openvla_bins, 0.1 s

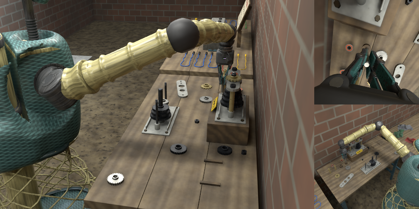R 322 -121 1694, 1 90 44, -97 -9 21, 9. Base. Camera 784, -3 -90 -44

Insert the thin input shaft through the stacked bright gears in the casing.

128 122 125 128 128 128 0 128 128 128
